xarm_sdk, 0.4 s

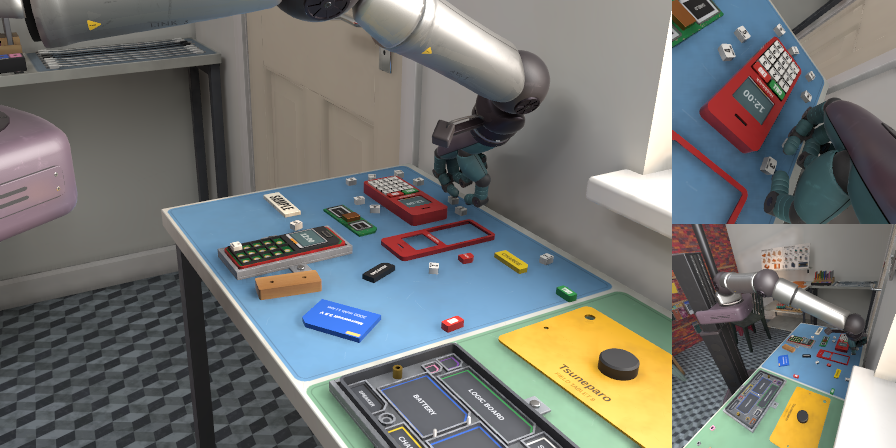R 697 -229 17, 19 -9 -98, 41 91 0, 9, tips 18 30 106, 18 64 108, 6 43 74, -10 40 66, -21 40 59. Base. Camera -260 -647 450, 76 51 -41, 56 -83 0
arm.set_servo_cartesian([697.3, -229.5, 17.4, -179.9, 12.0, 155.5])
arm.set_gripper_position(78)
arm.move_thumb(17.8, 29.8, 106.4)
arm.move_index(17.8, 63.8, 108.2)
arm.move_middle(6.5, 43.4, 74.3)
arm.move_ring(-9.5, 40.3, 65.5)
arm.move_little(-20.9, 39.5, 59.1)
base.move(0.0, 0.0, 0.0)

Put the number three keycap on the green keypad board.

arm.set_servo_cartesian([697.8, -229.5, 3.6, -179.9, 12.1, 155.5])
arm.move_thumb(17.8, 29.6, 106.4)
arm.move_middle(6.5, 43.5, 74.5)
arm.move_little(-21.6, 39.6, 58.6)
base.move(-0.1, -0.1, 0.0)
